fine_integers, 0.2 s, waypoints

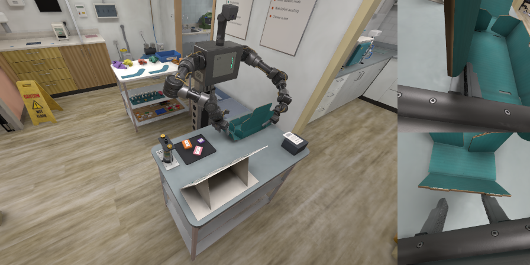R 500 -254 901, 7 44 -90, 93 30 22, 58. L 570 79 880, 3 -91 -41, -100 -3 0, 2. Base. Camera 1120 -905 1659, -61 43 -66, 55 84 4
49980,-25410,90052,-16405,-23666,-6071,5785,56989,7928,87995,15365,-14964,9965,245,0,0,0

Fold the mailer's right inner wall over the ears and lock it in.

49649,-20421,93052,-12294,-28859,-6218,5796,56938,7483,87595,15456,-15142,10060,0,4,0,-2
